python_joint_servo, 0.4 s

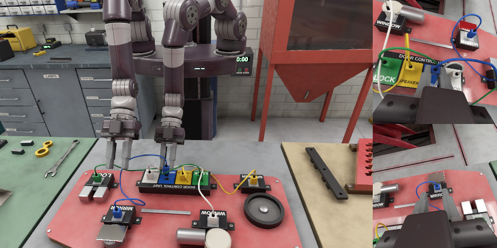R joints -8 41 29 92 11 -28 -4, 598 -130 186, 72 1 -70, 1 -100 -1, 32. L joints -36 48 41 85 36 -42 0, 497 -18 100, 72 -4 -69, 0 -100 5, 19. Torso joints 875. Base. Camera 1075 132 618, -84 -12 -52, -11 99 -5
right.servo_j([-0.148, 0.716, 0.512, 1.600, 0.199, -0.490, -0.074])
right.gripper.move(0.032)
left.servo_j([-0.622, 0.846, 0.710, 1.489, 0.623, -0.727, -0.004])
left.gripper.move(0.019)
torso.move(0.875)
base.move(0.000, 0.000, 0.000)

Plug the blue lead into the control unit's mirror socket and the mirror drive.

right.servo_j([-0.148, 0.717, 0.511, 1.599, 0.200, -0.489, -0.075])
left.servo_j([-0.622, 0.837, 0.708, 1.496, 0.627, -0.724, -0.007])
left.gripper.move(0.000)
